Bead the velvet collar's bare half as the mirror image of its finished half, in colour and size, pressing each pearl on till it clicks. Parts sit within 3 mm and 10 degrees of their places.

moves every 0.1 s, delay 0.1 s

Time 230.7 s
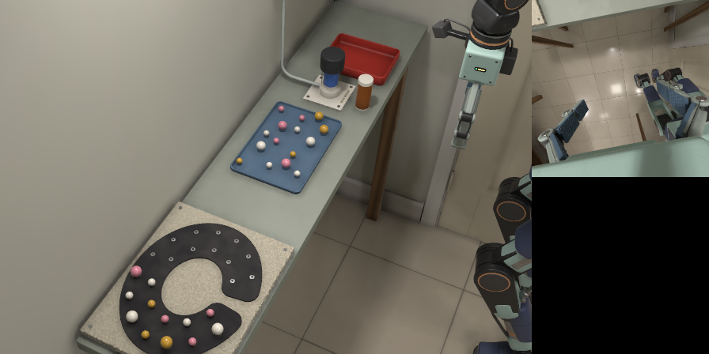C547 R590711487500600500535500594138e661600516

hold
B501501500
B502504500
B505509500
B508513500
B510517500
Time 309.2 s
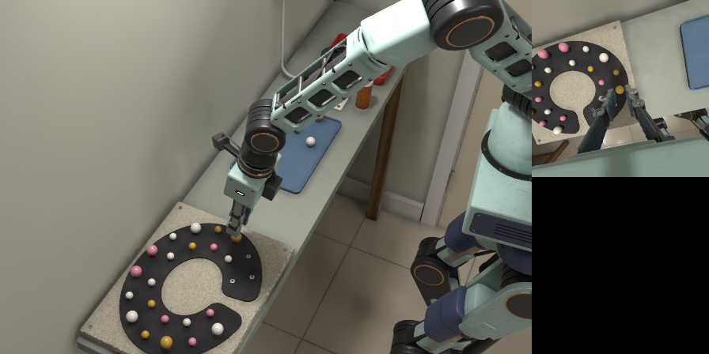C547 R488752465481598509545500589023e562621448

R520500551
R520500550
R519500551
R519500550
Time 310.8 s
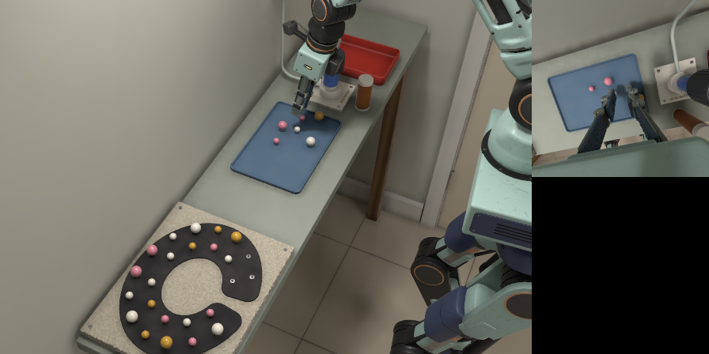C547 R520756550481598509545500589023e568616504

R503507507
hold
hold
hold
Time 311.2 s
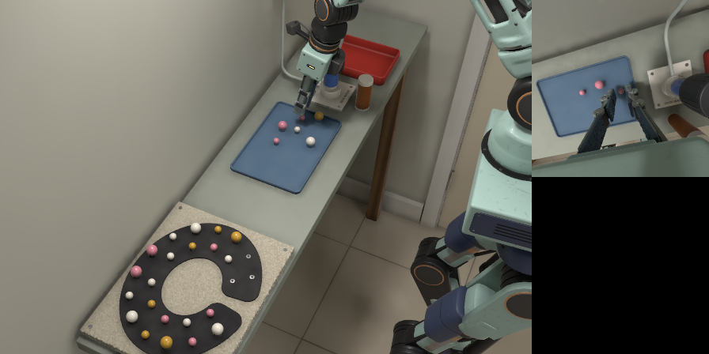C547 R520757550481598509545500589023e568617506

R500509500
R500518500
R500519500
R500514500
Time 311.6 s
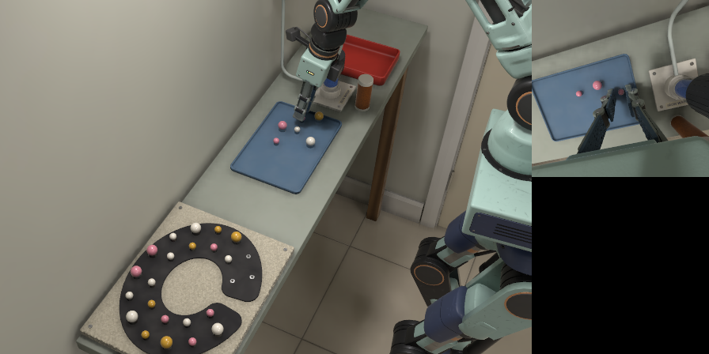C547 R520763550482598509545500589023e565620509

hold
R500502500
R500500500
hold
R500500500500500500478
hold
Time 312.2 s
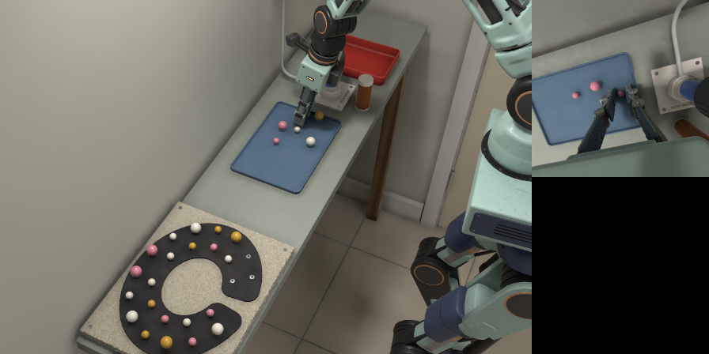C547 R520765550481598509545500589023e565621511

hold
hold
hold
hold
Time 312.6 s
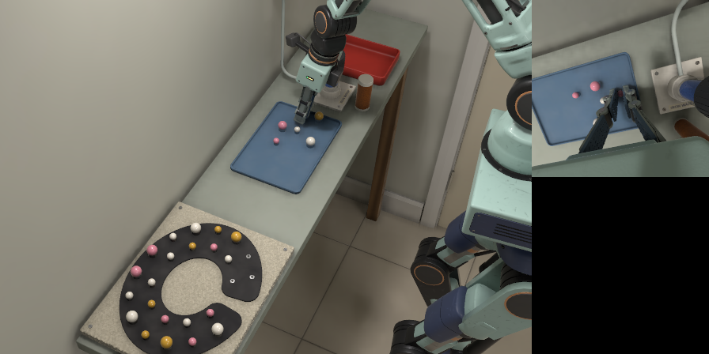C547 R520765550481598509545500589013e565621511

R500498500
R500487500
R499476497
R495473482
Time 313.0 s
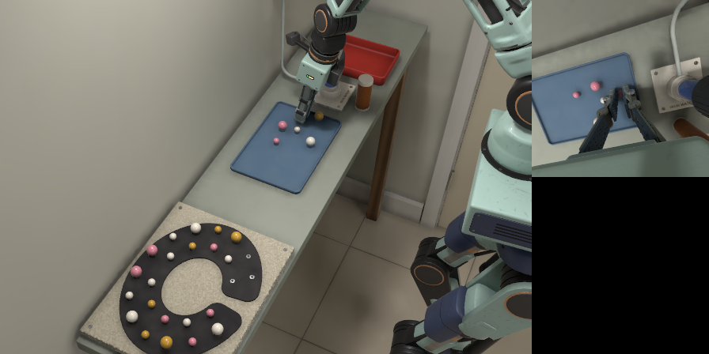C547 R520761550481598509545500589013e567618508

R490476467
R486485456
R485494451
R485499450
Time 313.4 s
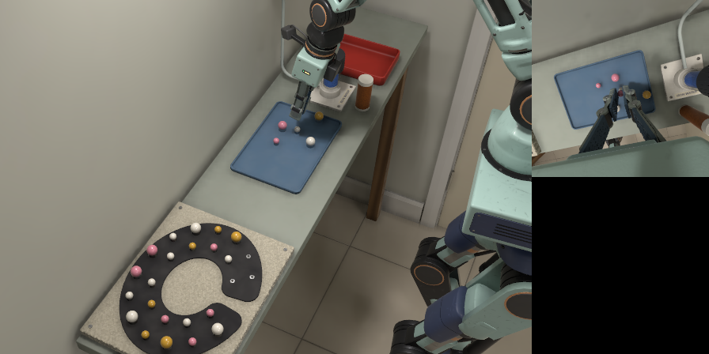C547 R516752535481598509545500589013e567613493

R485500450
R484500449
R485500450
R485500450
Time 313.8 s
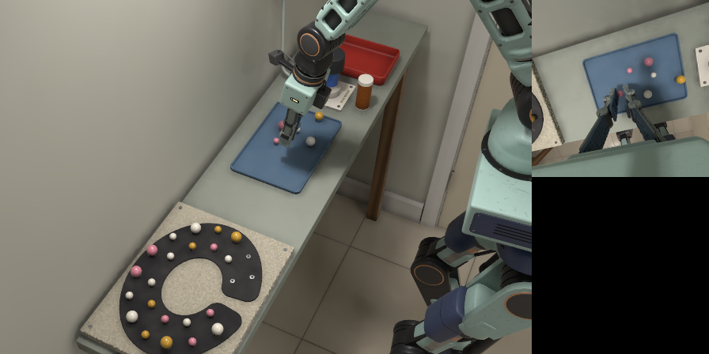C547 R509752514481598510545500589013e565612478

R485500450
R485500450
R485500450
R485500449e500507463
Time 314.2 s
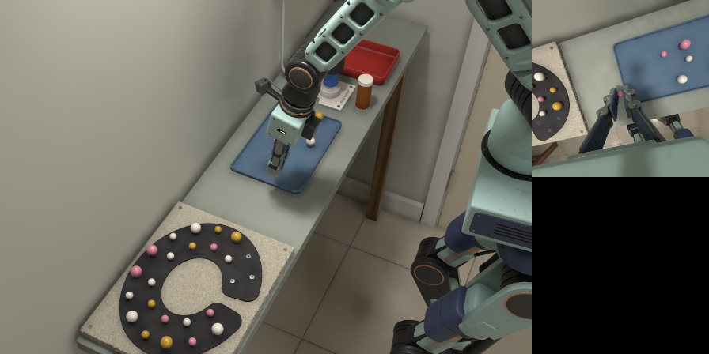C547 R503752492482598510545500589013e565614463

R485501449
R484500449
R484501450
R485503451
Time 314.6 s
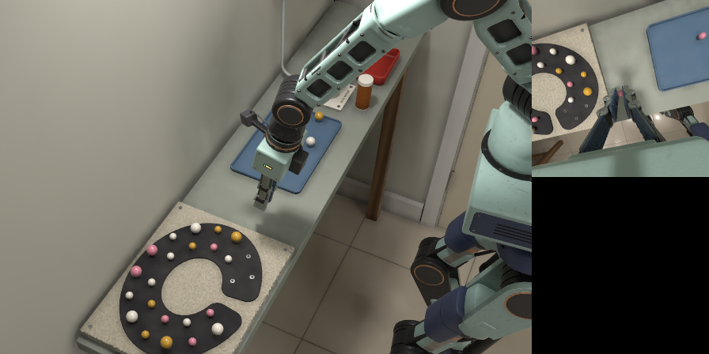C547 R496752470482598510545499589013e565618448

R486506452
R489512462
R493516475
R496512489
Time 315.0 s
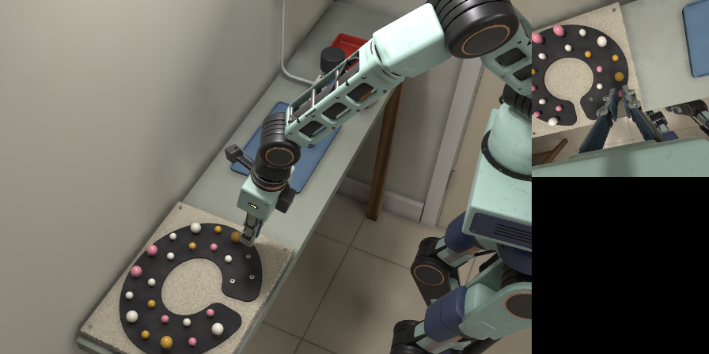C547 R491756452482598510545499589013e564625438

hold
hold
hold
R501501500
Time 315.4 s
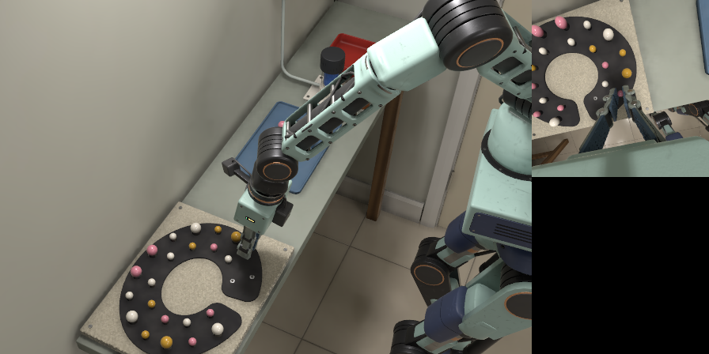C547 R490758450482598509545500589013e563626438

R501503500
R500505500
R500506500
R500504500
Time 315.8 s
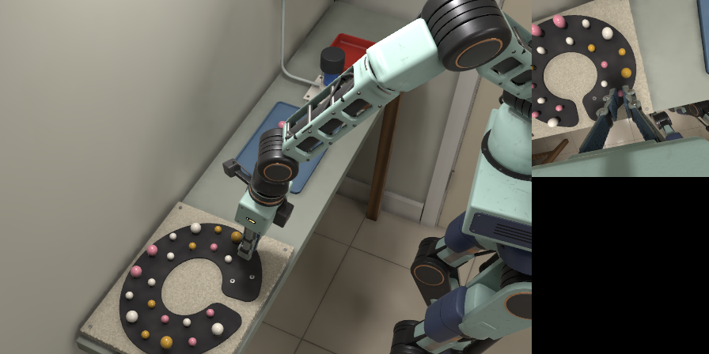C547 R490760450482598509545500589013e562626438

R500502500
hold
hold
R500509500
R500516500
